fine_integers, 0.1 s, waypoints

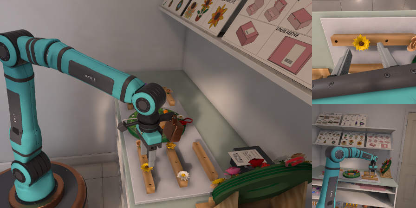R 623 -260 932, 0 0 -100, -41 91 0, 58. Base. Camera 629 -953 1499, 2 89 -46, 100 0 4
62312,-26021,93193,-6601,30694,65,5779,0,0,0

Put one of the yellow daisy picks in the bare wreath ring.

62053,-26664,93039,-6578,30737,-3,5779,1,89,0
